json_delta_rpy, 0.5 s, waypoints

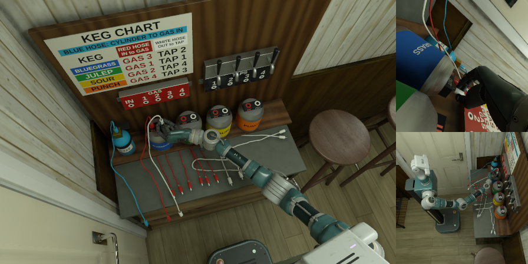R 730 223 1034, 92 39 -1, -38 92 5, 10, tips 15 33 124, 23 57 125, 6 58 124, -10 43 56, -22 42 51. Base. Camera 188 232 2057, 41 -12 -91, -29 -96 0

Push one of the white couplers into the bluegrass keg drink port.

{"arm": {"position": {"x": 0.2, "y": -0.2, "z": -11.4}, "rotation": {"roll": 1.2, "pitch": 0.2, "yaw": -0.5}, "grip": 0.00, "thumb": {"thumb_x": 2.6, "thumb_y": 20.2, "thumb_z": -8.1}, "index": {"index_x": -1.2, "index_y": -9.6, "index_z": -4.2}, "middle": {"middle_x": -0.1, "middle_y": -9.8, "middle_z": -4.9}, "ring": {"ring_x": -0.1, "ring_y": 0.2, "ring_z": -0.1}, "little": {"little_x": 0.3, "little_y": 0.0, "little_z": 0.0}}, "base": {"forward": -0.2, "left": 0.2, "turn_left": 0.0}}
